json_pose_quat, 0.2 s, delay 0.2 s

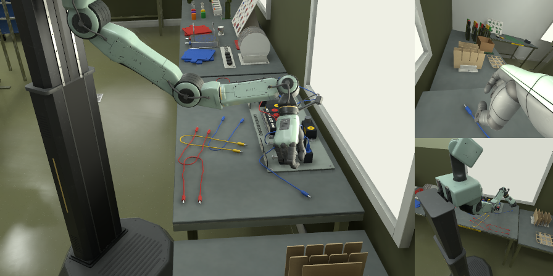R 799 105 119, 33 0 -94, 0 -100 0, 13, tips 22 34 128, 23 79 130, 8 52 90, -13 48 80. Base. Camera 1114 -1026 906, -43 74 -51, 87 49 -4
{"arm": {"position": [0.799, 0.105, 0.119], "rotation": [0.000, 0.986, 0.002, 0.166], "gripper": 0.013, "thumb": [0.022, 0.034, 0.128], "index": [0.023, 0.079, 0.130], "middle": [0.008, 0.052, 0.090], "ring": [-0.013, 0.048, 0.080]}, "base": [0.000, 0.000, 0.000]}

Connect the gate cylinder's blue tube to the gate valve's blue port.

{"arm": {"position": [0.799, 0.104, 0.084], "thumb": [0.023, 0.034, 0.129], "ring": [-0.013, 0.048, 0.079]}}
